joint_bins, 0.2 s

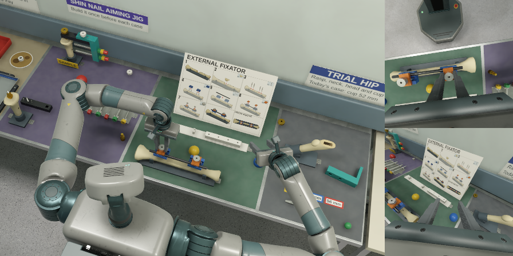R joints 36 76 -21 129 -105 61 19, 585 -352 230, 67 37 -64, 48 -88 -1, 58. L joints 88 21 -82 114 -88 98 -87, 497 27 139, -2 0 -100, 1 100 0, 27. Torso joints 649. Base. Camera -350 -272 1635, 54 12 -83, 29 -95 6

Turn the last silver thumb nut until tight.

128 128 128 128 128 128 128 116 126 128 130 128 127 129 51 1 128 128 128 128
